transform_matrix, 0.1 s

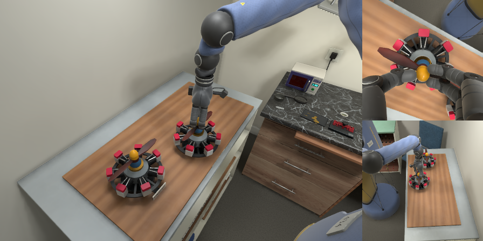R 629 -190 145, 0 0 -100, -60 80 0, 18, tips 0 -23 158, 15 18 160, -15 18 161. Base. Camera 249 267 672, 54 -51 -66, -66 -75 4
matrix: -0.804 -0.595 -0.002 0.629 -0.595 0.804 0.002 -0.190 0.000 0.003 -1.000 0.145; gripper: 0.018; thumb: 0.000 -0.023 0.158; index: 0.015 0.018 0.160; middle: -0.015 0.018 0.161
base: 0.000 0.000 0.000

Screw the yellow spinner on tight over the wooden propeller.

matrix: -0.976 -0.217 -0.002 0.629 -0.217 0.976 -0.005 -0.191 0.003 -0.004 -1.000 0.145; gripper: 0.004; thumb: 0.000 -0.019 0.157; index: 0.015 0.015 0.158; middle: -0.015 0.012 0.158
